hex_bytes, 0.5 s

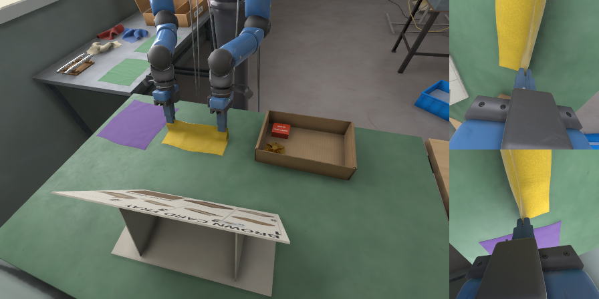R -255 524 607, -8 97 -25, -31 -26 -91, 3. L -55 524 543, -8 97 -25, 31 26 92, 2. Base. Camera 578, -7 76 64, 100 9 0

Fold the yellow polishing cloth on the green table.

7FA5B68F66A280D806F69805A478F49568027FCF8C800800800
